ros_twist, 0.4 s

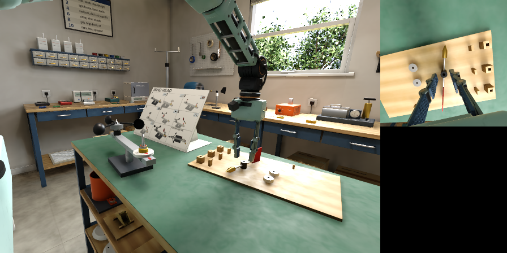R 666 35 65, -1 -1 -100, -19 98 -1, 38. Base. Camera 122 -257 294, 68 70 -23, 72 -69 2

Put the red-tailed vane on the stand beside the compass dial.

twist: {linear: {x: 0.006, y: 0.000, z: -0.022}, angular: {x: 0.00, y: 0.00, z: 0.00}}
gripper: {position: 0.038}
cmd_vel: {linear: {x: 0.000, y: 0.000}, angular: {z: 0.000}}
